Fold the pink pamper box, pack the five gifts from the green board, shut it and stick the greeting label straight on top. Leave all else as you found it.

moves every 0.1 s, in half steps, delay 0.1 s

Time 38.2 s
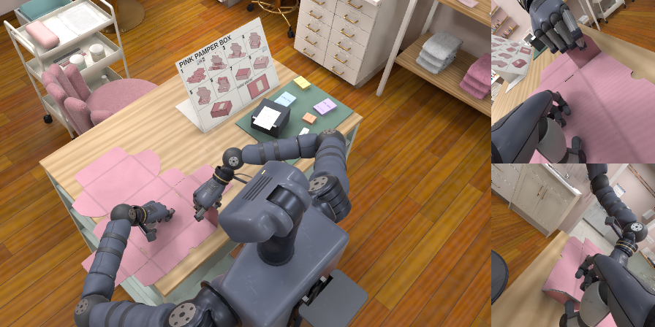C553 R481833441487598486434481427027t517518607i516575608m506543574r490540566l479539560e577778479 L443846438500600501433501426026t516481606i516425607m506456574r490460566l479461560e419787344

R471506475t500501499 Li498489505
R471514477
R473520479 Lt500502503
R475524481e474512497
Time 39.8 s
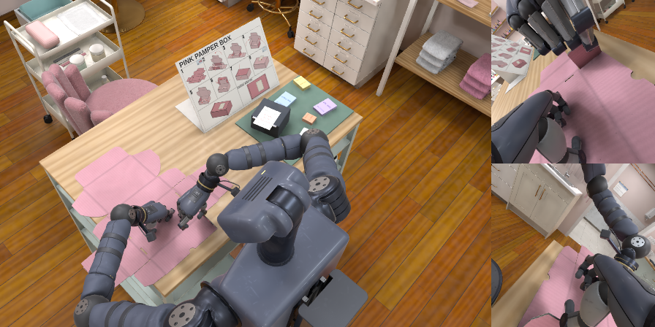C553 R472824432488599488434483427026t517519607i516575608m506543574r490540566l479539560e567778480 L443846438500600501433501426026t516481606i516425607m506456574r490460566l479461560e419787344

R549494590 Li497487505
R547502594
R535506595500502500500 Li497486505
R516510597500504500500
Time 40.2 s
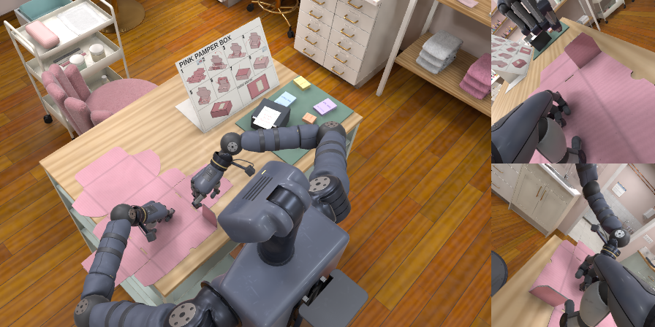C553 R484820452488598487434483427026t517519607i516575608m506543574r490540566l479539560e582770481 L443846438500600501433501426026t516481606i516425607m506456574r490460566l479461560e419787344

R481518593500506498500
R451524586500508498500 L500538500
R433524583500510498500e434516506
R429526581500512498500e428514505 Lt499503503
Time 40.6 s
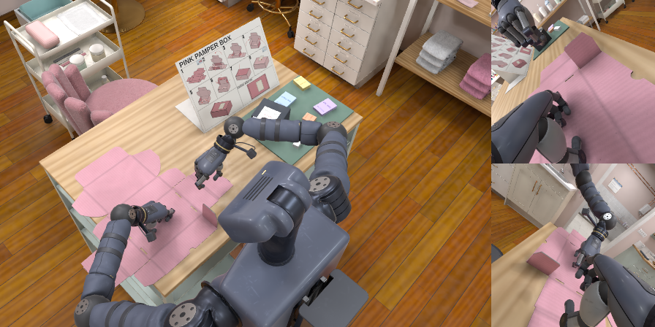C553 R481823469487598488431483430026t517519607i516575608m506543574r490540566l479539560e578772481 L443846438500600502433501426026t516481606i516425607m506456574r490460566l479461560e419787344

R429530577500512500500e424514501
R429534573500512500500 Li497485505
R426542565502512500500
R424550553502512500500
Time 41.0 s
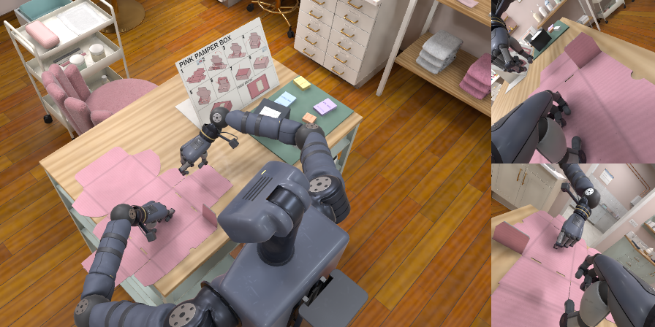C553 R466828485487598488425482437026t517519607i516575608m506543574r490540566l479539560e561775481 L443846438500600501433501426026t516481606i516425607m506456574r490460566l479461560e419787344

R437544536502510500500
R457534524502508500500
R477520515
R490510508
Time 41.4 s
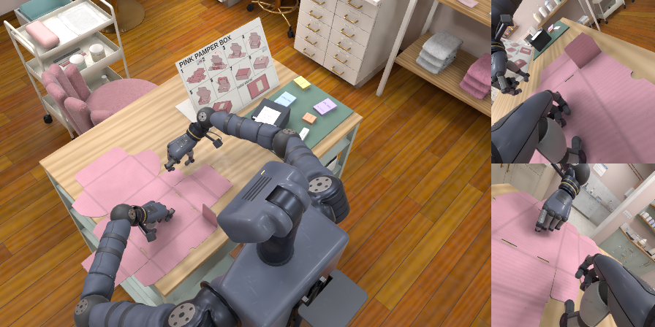C553 R454836493486598490420482442026t517519607i516575608m506543574r490540566l479539560e544778478 L443846438500600502433501426026t516481606i516425607m506456574r490460566l479461560e419787344

hold
hold
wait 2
R496508506
R494510510
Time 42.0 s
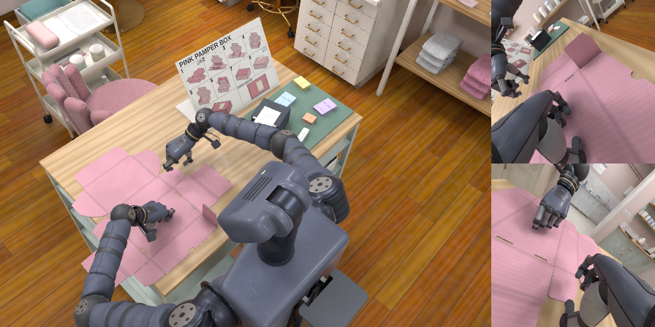C553 R453837493485598491420483442026t517519607i516575608m506543574r490540566l479539560e543778477 L443846438500600502433501426026t516481606i516425607m506456574r490460566l479461560e419787344

R492510510
hold
hold
hold
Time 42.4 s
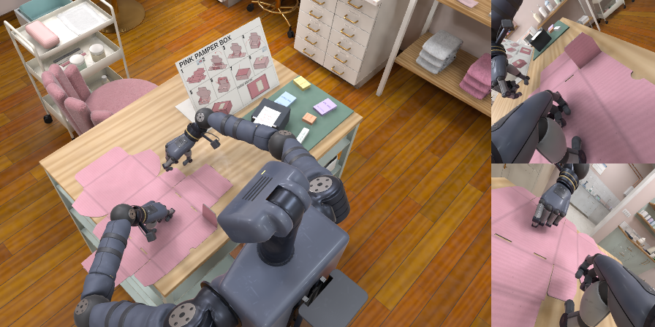C553 R452838494485598491420483443026t517519607i516575608m506543574r490540566l479539560e542779477 L443846438500600502433501426026t516481606i516425607m506456574r490460566l479461560e419787344

R496520506
R496536506 Lt499504503
R496544504
R496540504 Li497485504
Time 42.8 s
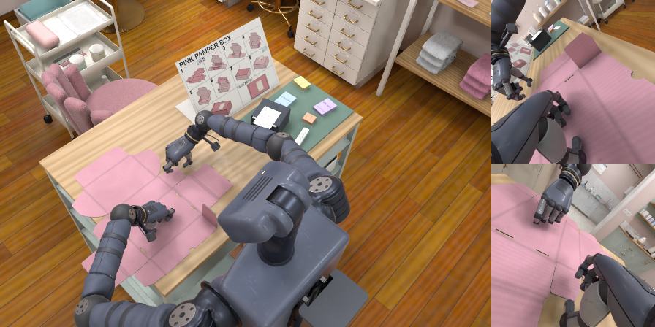C553 R452843494485598491420483442026t517519607i516575608m506543574r490540566l479539560e540781475 L443846438500600502433501426026t516482607i516425607m506456574r490460566l479461560e419787344

R490526498 L500540498
R486512493
R484506491 L500538498t499503503
R486506493t499500500 Lt500501502i499492503
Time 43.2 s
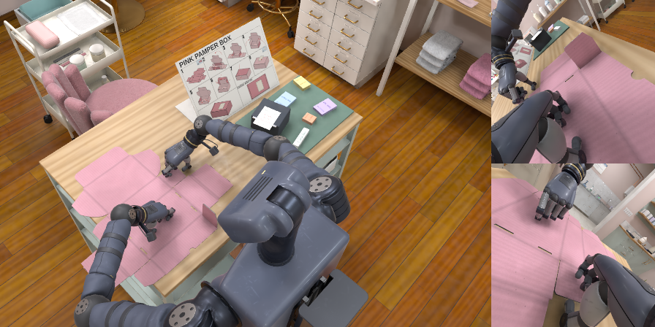C553 R450846492486599491420483443025t517519607i516575608m506543574r490540566l479539560e538782474 L443846438500600502433501426027t516482607i516422607m506456574r490460566l479461560e419787344

R488506496 Lt500497500i500501500m500500499r500500499l500500499
R490506496498500498500 Lt500494499i500505499m500500497r500500497l500500497
R490500496502500494500e496488506 Lt500493499i501507499l501500497
R488490496506500492500t500501499 Lt500492499i501508499m500500497r500500497
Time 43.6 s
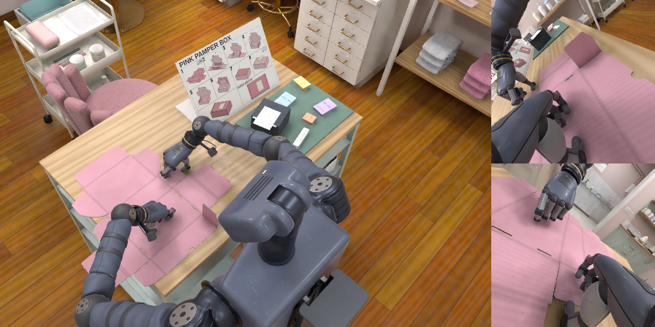C553 R450845491488599492420486442027t516517607i516575608m506543574r490540566l479539560e538781474 L443846438499600501433500426024t516480606i517426606m506456572r490460564l479461557e419787344

R486482495508500488500 L500536498t500494500m500500497r500500497l501499498
R486478495509500484500 L502534500t500496500i500501500m500500497l500500498
R484478491511500482500t501503498 Lt500498500i500499501m500500497r500500497l500500498
R482478489513500481500t502503498 L504534500t499499501i499498502m500500497r500500497l500500498
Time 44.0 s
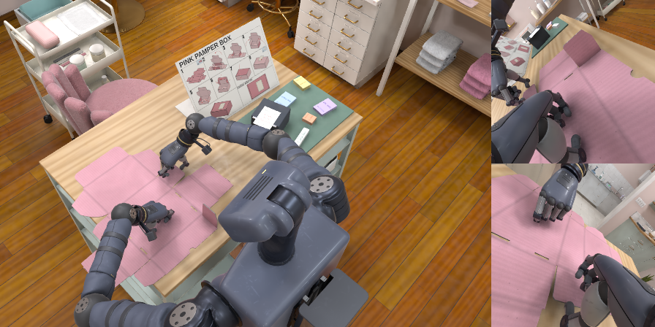C553 R449840490499600500419499442028t516516607i516575608m506543574r490540566l479539560e536776476 L443847438498600500433499426021t517479605i517430605m506456568r491460561l479461555e419786345

R480482487511500482500t501504498 L504534500t499501501i499497502r499499498l500499499
R479488485509500484500 Lm501500500r499499500l500499500
R481494487506500490500t500504498 Li499496502m500500502r500499502l500500502
R488500492t501504498 L502536498m500500503r500500503
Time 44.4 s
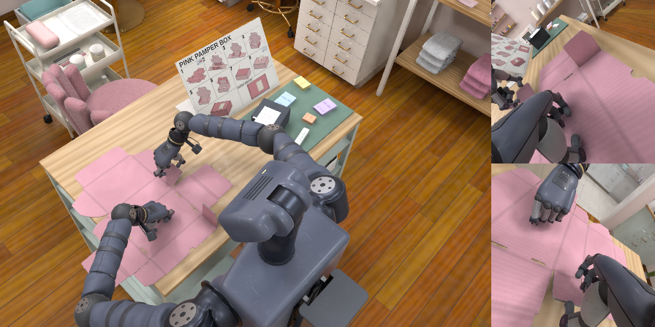C553 R447836488510599508419512442027t517517607i516575608m506543574r490540566l479539560e533771477 L443847438499600500433499426021t517479605i517430605m507456567r490459559l479460554e419786345

R502502508492500506500 Lt500502501i499496502m500500503l500501502
R515504523487500517500 Lm500500503r500500502l501500502
R525522535483500523500 Lr500500502
R527540537481500525500t499498501 L502538498i499496502
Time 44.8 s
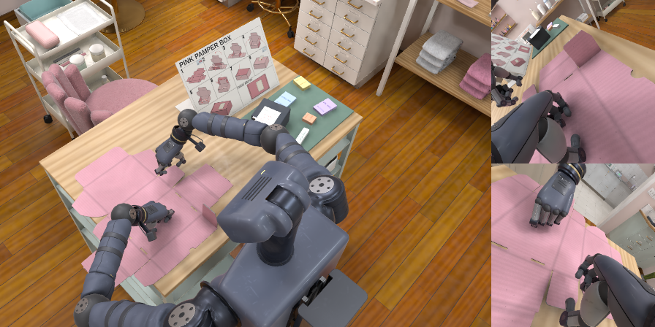C553 R449836490502600502419503441023t517521605i516575608m506543574r490540566l479539560e535772478 L443847438499600500433500426021t517478605i517430605m507456571r490459562l479460557e419786345

R517550525481500527500 Lm500500501l500500501
R504548512481500525500 Lr500500501
R490534498487500517500 Lm500500501
R481516487492500510500t500499501
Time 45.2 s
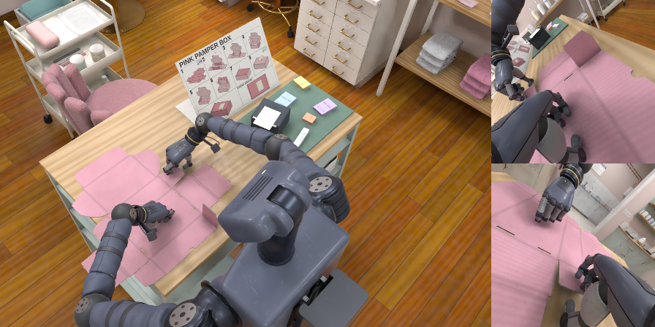C553 R452845493483598488421480443025t516519606i516575608m506543574r490540566l479539560e539781475 L443847438499600500433499426021t517479605i517429605m507456572r490459564l479460558e419786345

R475504481
R475502479e496498500
R478494487
R484486497 Ll500501501
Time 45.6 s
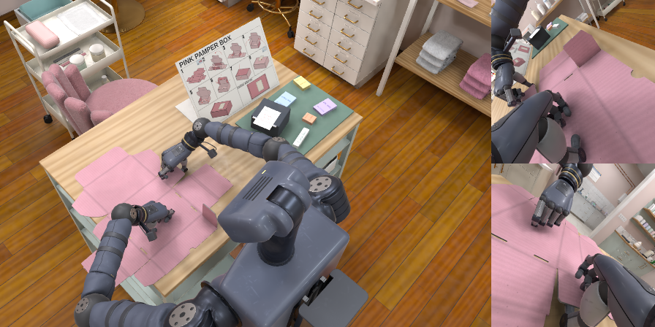C553 R447845488480597486421476443026t516518607i516575608m506543574r490540566l479539560e538783473 L443847438499600500433499426021t517479605i517429605m507456572r490459564l479460558e419786345

R486476495500500498500 Lm500500501
R484472493502500496500
R480472487502500496500
R475476483502500496500
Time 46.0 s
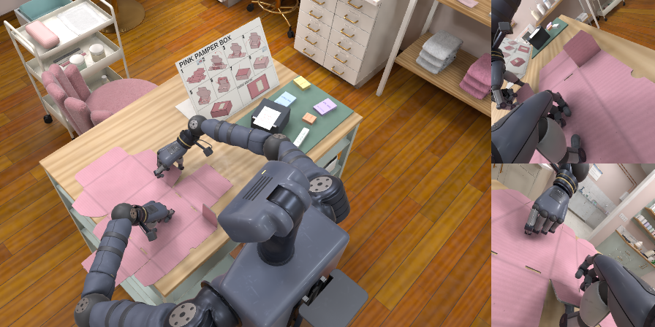C553 R444838486482598487421478443026t517518607i516575608m506543574r490540566l479539560e538780475 L443847438499600500433499426021t517479605i517429605m506456573r490459564l478461559e419786345

R473480479502500496500t499501499
R471486475502500496500
R469496475502500496500
R467502475502500496500
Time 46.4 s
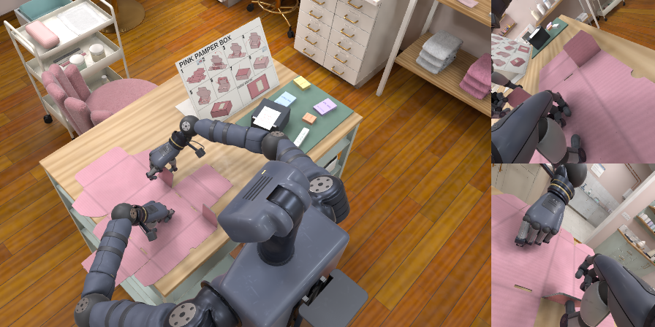C553 R439834480485598489420481443026t516518607i516575608m506543574r490540566l479539560e536778475 L443847438499600500433499426021t517479605i517429605m506456573r490459564l478461559e419786345

R469510475
R471516477e480500493
R473522479
R475526481t501501500
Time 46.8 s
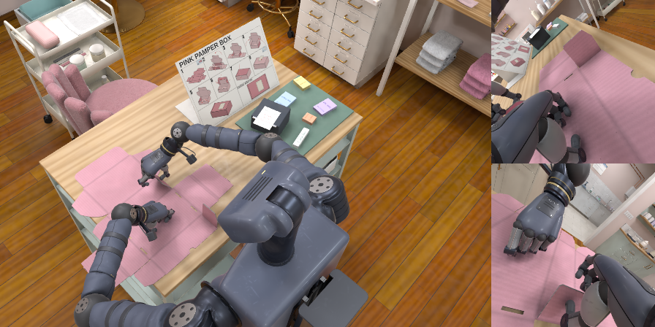C553 R433836473486599490420483442026t516519606i516575608m506543574r490540566l479539560e530778473 L443847438499600500433499426021t517479605i517429605m506456573r490459564l478461559e419787345

R477528485
R481530487
R486532491
R488530494
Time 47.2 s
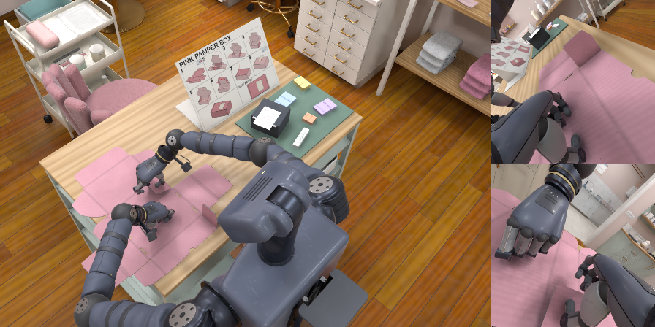C553 R430840469486599490420483442025t516519606i516575608m506543574r490540566l479539560e527780470 L443847438499600500433499426021t517479605i517429605m506456573r490459564l478461559e419787345

R490524500t500499500
R492508502
R496466502
R498426506t501500500
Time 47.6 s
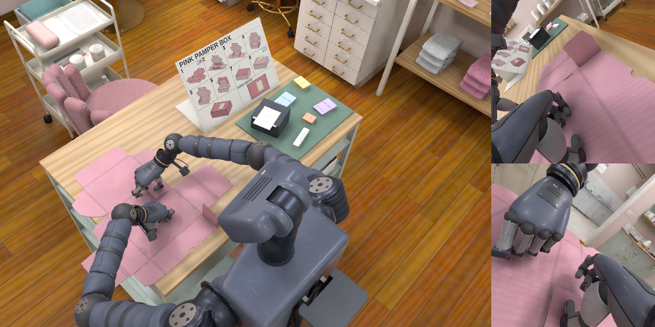C553 R428840468486599490420483442026t516518606i516575608m506543574r490540566l479539560e526781469 L443847438499600500433499426021t517479605i517429605m506456573r490459564l478461559e419787345

R507408516e527456537
R521416525498498500500t500500501e531456537
R544448544498496500500t499500500
R562480562498494498500t499500500
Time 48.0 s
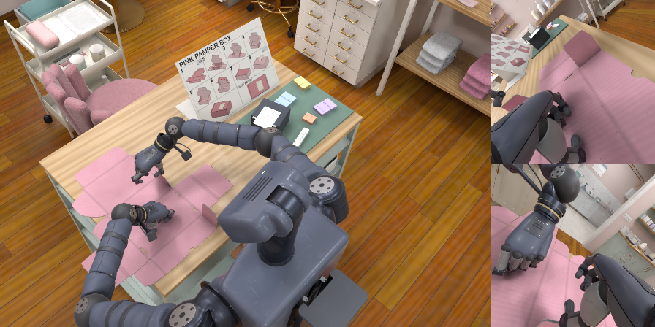C553 R432823471485598490421482442026t517518607i516575608m506543574r490540566l479539560e531773475 L443847438499600500433499426021t517479605i517429605m506456573r490459564l478461559e419787345

R573496571498494498500
R575502571498494500500
R578508565500494500500e557494518
R582510557500492498500
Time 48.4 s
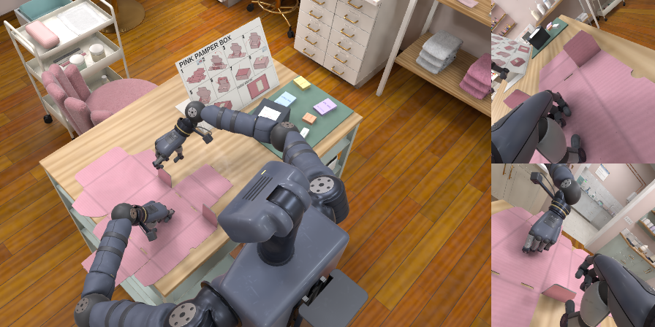C553 R449821486486598489423482438026t516519606i516575608m506543574r490540566l479539560e543772480 L443847438499600500433499426021t517479605i517429605m506456573r490459564l478461559e419787345

R586514543498492498500
R591520529498490498500
R595524523500490498500
R593528519500490498500
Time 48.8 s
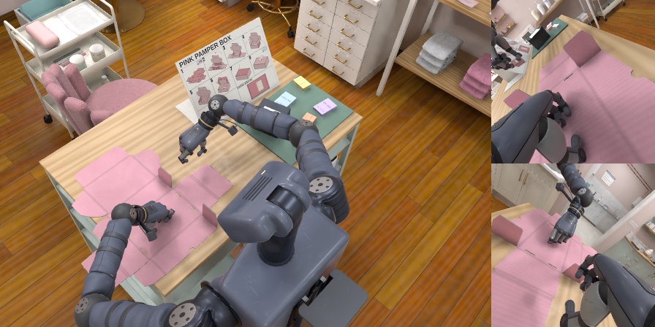C553 R473824494487599489428483433026t516519606i516575608m506543574r490540566l479539560e562772483 L443847438499600500433499426021t517479605i517429605m506456573r490459564l478461559e419787345

R580546511498492500500e560502496
R564562504498494500500
R540562499
R516550495
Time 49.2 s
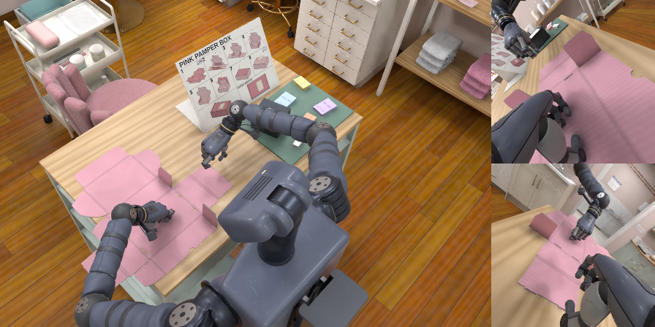C553 R488835494487598488431483429026t516519606i516575608m506543574r490540566l479539560e573774481 L443847438499600500433499426021t517479605i517429605m506456573r490459564l478461559e420786345

R502530500
hold
hold
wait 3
R496504502
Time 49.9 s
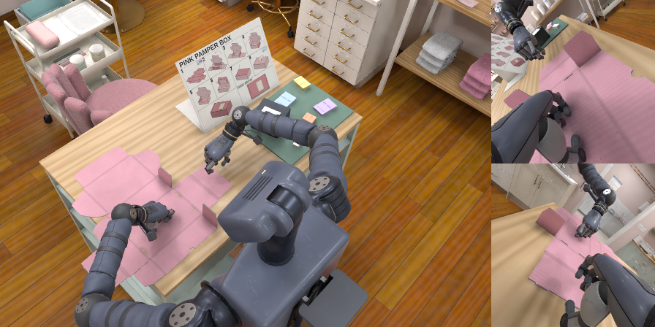C553 R488838493487598488431483430026t516519606i516575608m506543574r490540566l479539560e573775480 L443847438499600500433499426021t517479605i517429605m506456573r490459564l478461559e419786345

hold
hold
hold
R496520504
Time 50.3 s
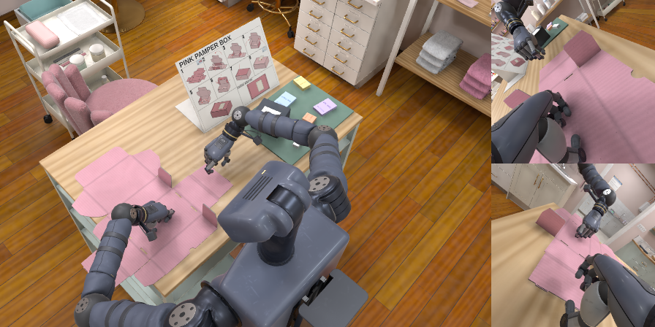C553 R488838493487598488431483429026t516519606i516575608m506543574r490540566l479539560e573775480 L443847438499600500433499426021t517479605i517429605m506456573r490459564l478461559e419786345

R496534504
R496540504
R496538504
R490526496
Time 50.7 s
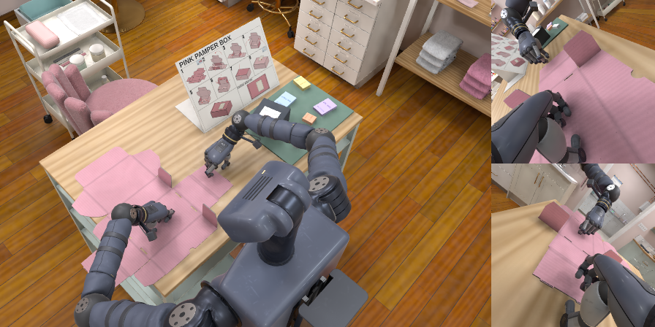C553 R488844493487598488431483430026t516519606i516575608m506543574r490540566l479539560e572778480 L443847438499600500433499426021t517479605i517429605m506456573r490459564l478461559e420786345

R486510493
R484504491
R486504491
R488504494
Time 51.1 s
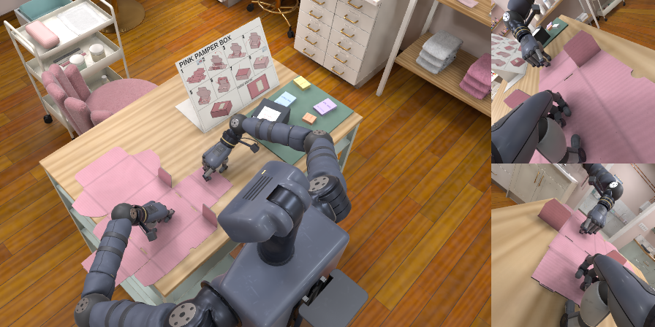C553 R486846490487598488431483430026t516519606i516575608m506543574r490540566l479539560e570779479 L443847438499600500433499426021t517479605i517429605m506456573r490459564l478461559e419786345

R492504500500500498500
R492498500504500496500
R492490500508500492500
R490484498511500486500
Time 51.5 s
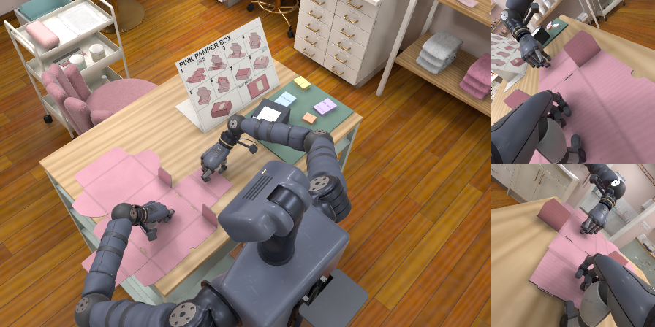C553 R485845489490599491431486429027t516517607i516575608m506543574r490540566l479539560e570779479 L443847438499600500433499426021t517479605i517429605m506456573r490459564l478461559e419786345

R490480496515500481500e495468516
R488476494519500481500t500502499
R484474493519500481500
R482474489517500479500t500503499
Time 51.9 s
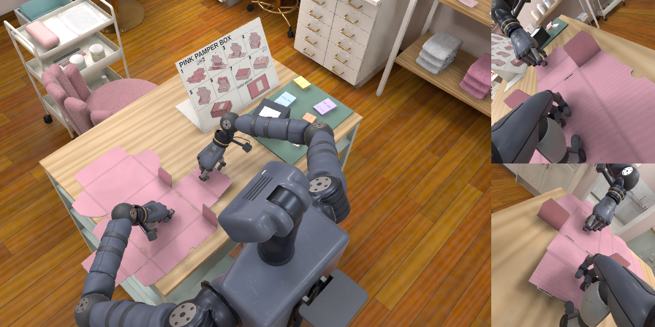C553 R485840489503600504430505429027t516517607i516575608m506543574r490540566l479539560e570773482 L443847438499600500433499426021t517479605i517429605m506456573r490459564l478461559e419787345

R480476487517500479500
R479478485517500481500
R479482485515500483500t500504498
R484490491510498490500
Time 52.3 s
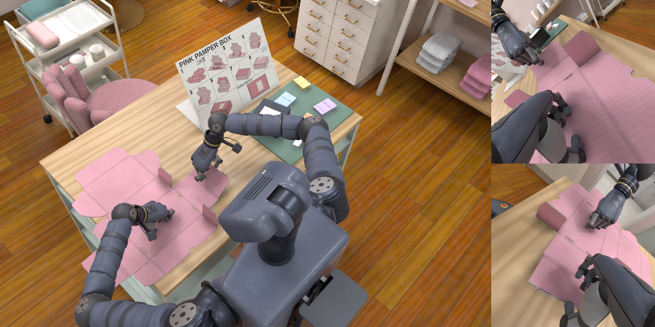C553 R482833486518597519432526431027t516517607i516575608m506543574r490540566l479539560e563768484 L443847438499600500433499426021t517479605i517429605m506456573r490459564l478461559e419787345

R490498496t500504498
R507498514492500506500
R521500531483500517500t500501500
R530516543475500523500t500498501
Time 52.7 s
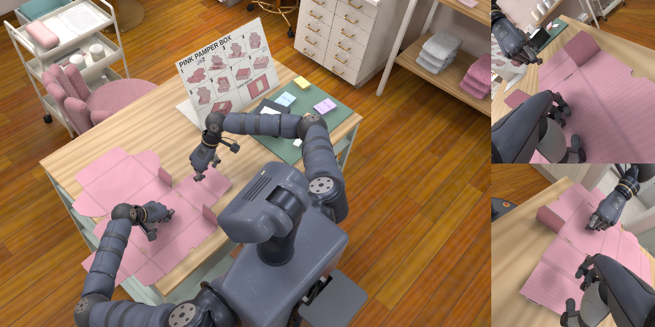C553 R483832487515597517432523430023t516521605i516575608m506543574r490540566l479539560e564767484 L443847438499600500433499426021t517479605i517429605m506456573r490459564l478461559e419787345

R530536541473500525500
R521548531473500523500
R511552520473500523500
R502548512475500525500
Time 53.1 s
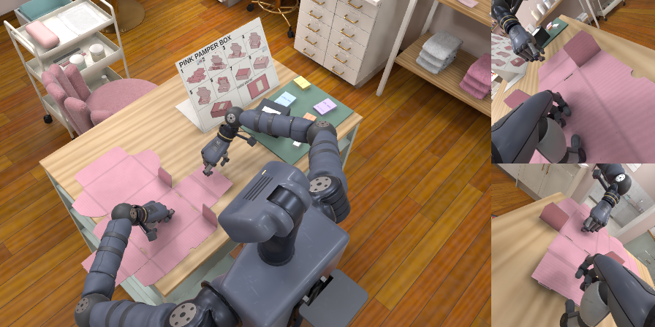C553 R488839492497600497430495428025t516519606i516575608m506543574r490540566l479539560e572772482 L443847438499600500433499426021t517479605i517429605m506456573r490459564l478461559e419787345

R498538506479500523500
R490524496485500515500
R480510487490500506500
R475504483496500502500e494500500
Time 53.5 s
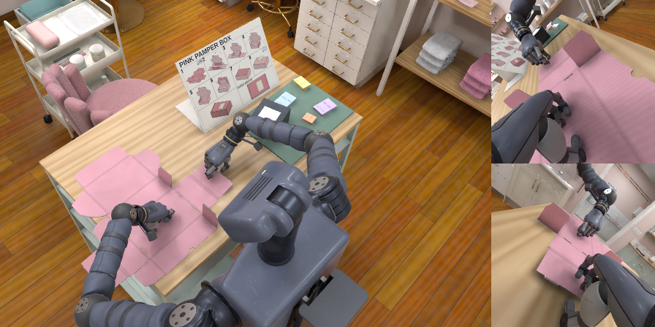C553 R487845491482597482432475431025t516519606i516575608m506543574r490540566l479539560e570780479 L443847438499600500433499426021t517479605i517429605m506456573r490459564l478461559e419787345

R473500479
R479490485496500502500
R484478491494500506500
R486458495490500510500
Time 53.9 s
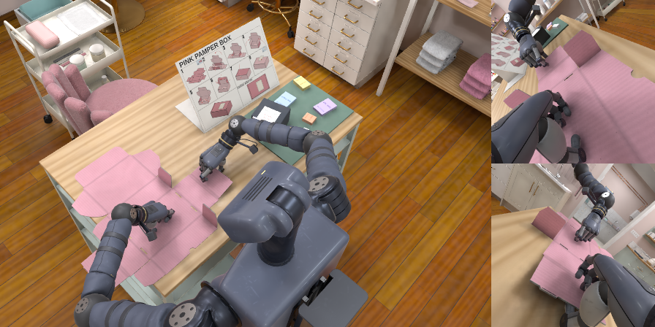C553 R483842486480596480433471431026t516519606i516575608m506543574r490540566l479539560e570780479 L443847438499600500433499426021t517479605i517429605m506456573r490459564l478461559e419787345

R484442489484500513500
R475438481483500515500
R467442473485500515500
R459454463488500510500e496496502
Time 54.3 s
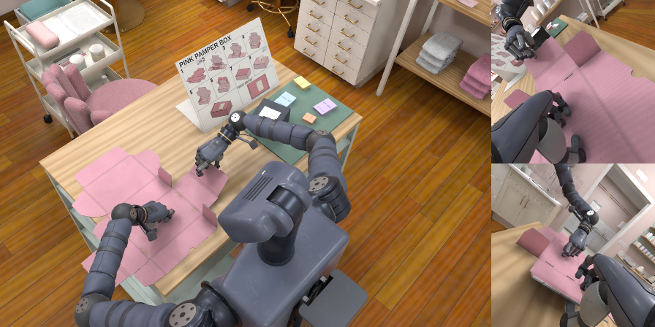C553 R479829482471591471437459435026t516518607i516575608m506543574r490540566l479539560e572779479 L443847438499600500433499426021t517479605i517429605m506456573r490459564l478461559e419787345

R452470458492500504500e488496502
R450484454502500496500e480496505
R450496454512500488500e476490507
R452504456513500485500e468488507
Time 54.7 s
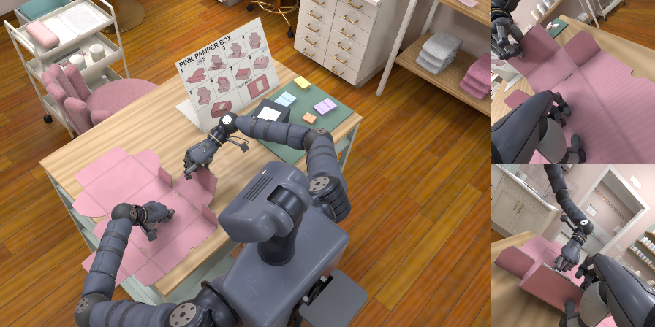C553 R470822472470591470437458435027t517517607i516575608m506543574r490541564l479539560e570778480 L443847438498600500433499426022t517479605i517429605m506456573r490459564l478461559e419787345

R454514456513500483500r500499503
R454522456511500484500t499504499r499498505
R459528461507498486500t499505498
R473534475500498490500t499506498l501499501 L500538498
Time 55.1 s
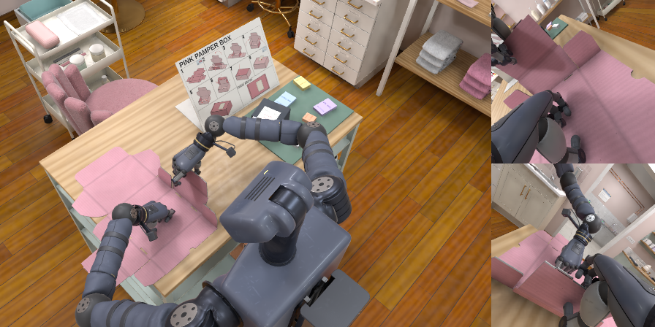C553 R462818465479597484433474431030t517515607i516575608m506543574r490542561l478540559e563773482 L443847438498600500433499426022t516479605i517428605m506456573r490459564l478461559e420786345

R490534494t499507498r500497508
R511512520488500500500l501498502 L500540498
R532486541482500505500r500496510
R548464560480500509500r500498509 L500540498
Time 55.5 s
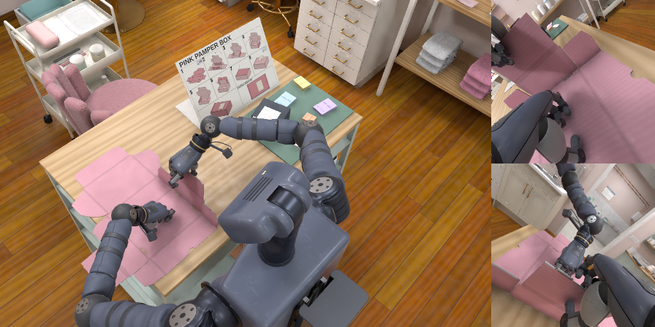C553 R464816465480596482434473430025t516519606i516575608m506543574r490539566l479538560e564772483 L443847438499600500433500426022t516479605i517428605m506456573r490459564l478461559e420787345

R550448564482500511500r500501506e552480504
R529442533494500502500r500501501l500501500
R504448498508500490500t500499500r500500498
R491476484517498481500t501497501r500500497
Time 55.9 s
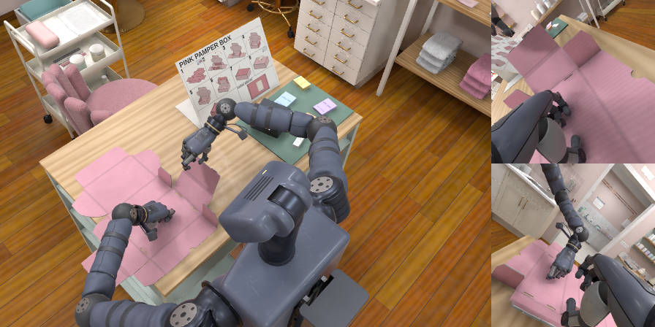C553 R471804472476594477435467432023t516522605i516575608m506543574r490539571l479539560e571768484 L443847438498600500433499426022t516479605i517428605m506456573r490459564l478461559e419787345

R490506488521496477500
R492524492521496477500r500500498
R494526494521498479500r500500498 L500538498
R496522496517498483500r500501499
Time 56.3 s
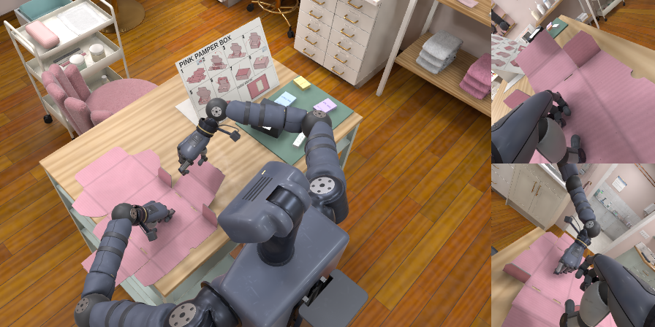C553 R471805469492599493433489427025t517519606i516575608m506543574r490539568l479539560e566763485 L443847438499600500433499426022t516479605i517428605m506456573r490459564l478461559e419787345

R496516498512498488500r500501499
R496510502506500494500
hold
hold
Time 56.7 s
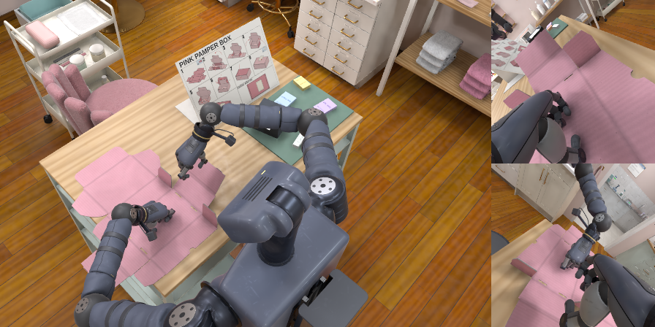C553 R471807468500600501432500426025t517519606i516575608m506543574r490540567l479539560e563762486 L443847438499600500433499426022t516479605i517428605m506456573r490459564l478461559e419787345

L500498498
L498456496
L492418492t500502501i500498501m500500501r500500502l500500501
R498500492 L487406480e469454477
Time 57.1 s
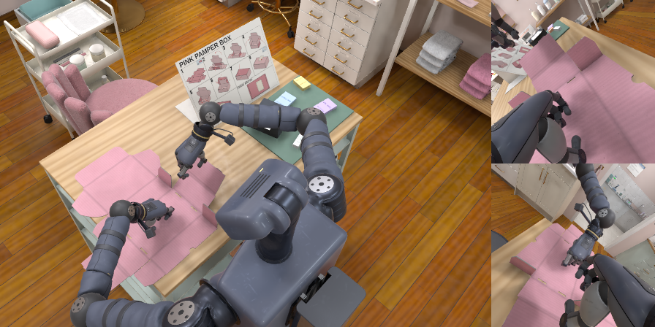C553 R470808469500600500432500426025t517519606i516575608m506543574r490540567l479539560e563762486 L443840438500600499433499426025t516480606i516426607m506456573r490459564l478461559e418785344

R475510465 L479416461e469456463
R448524442 L466426449
R436530434e438514492 L458438444l501500500
R438534434 L456444440
